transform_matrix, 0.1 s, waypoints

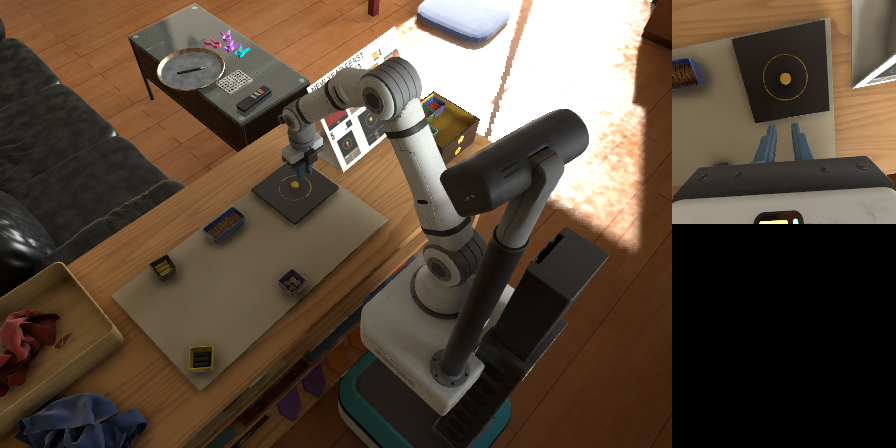R 573 -4 162, 1 -1 -100, -5 -100 1, 21. Base. Camera -212 643 1308, 42 -41 -81, -70 -71 0
matrix: 0.999 -0.046 0.010 0.573 -0.046 -0.999 -0.009 -0.004 0.010 0.009 -1.000 0.162; gripper: 0.021
base: 0.000 0.000 0.000

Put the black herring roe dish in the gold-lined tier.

matrix: 1.000 0.013 0.006 0.580 0.013 -1.000 -0.004 0.028 0.006 0.004 -1.000 0.161
base: 0.001 0.000 0.000
